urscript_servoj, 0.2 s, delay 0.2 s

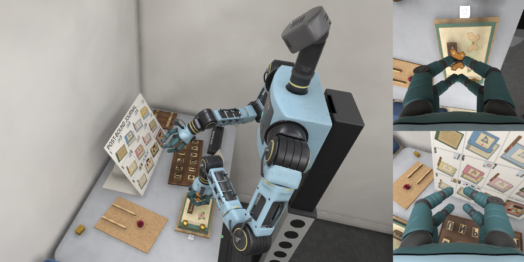R joints 0 24 -34 118 1 -56 115, 483 -82 197, 71 27 -65, 36 -93 0, 16, tips 19 -16 131, 19 16 131, -19 16 131, -19 -16 131. L joints 5 29 -56 117 13 -93 58, 300 93 92, 14 3 -99, -99 3 -13, 13, tips 18 14 130, 19 -15 131, -19 -7 127, -19 5 127. Torso joints 810. Base. Camera 254 830 1083, 9 -76 -64, -98 -19 9
servoj([-0.0067, 0.4272, -0.6015, 2.0576, 0.0188, -0.9819, 2.0008]) # right
rq_move(218) # right
set_thumb([0.019, -0.016, 0.131]) # right
set_index([0.019, 0.016, 0.131]) # right
set_middle([-0.019, 0.016, 0.131]) # right
set_ring([-0.019, -0.016, 0.131]) # right
servoj([0.0931, 0.5021, -0.9761, 2.0469, 0.2197, -1.6222, 1.0135]) # left
rq_move(226) # left
set_thumb([0.018, 0.014, 0.130]) # left
set_index([0.019, -0.015, 0.131]) # left
set_middle([-0.019, -0.007, 0.127]) # left
set_ring([-0.019, 0.005, 0.127]) # left
set_torso([0.810])
set_base([0.000, 0.000, 0.0000])

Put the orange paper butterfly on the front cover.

set_middle([-0.019, 0.016, 0.132]) # right
servoj([0.0937, 0.3830, -1.0121, 1.8838, 0.2287, -1.6688, 1.0407]) # left
rq_move(255) # left
set_thumb([0.018, 0.005, 0.126]) # left
set_index([0.019, 0.001, 0.124]) # left
set_middle([-0.019, -0.001, 0.124]) # left
set_ring([-0.019, 0.000, 0.125]) # left
set_base([0.000, 0.000, -0.0001])
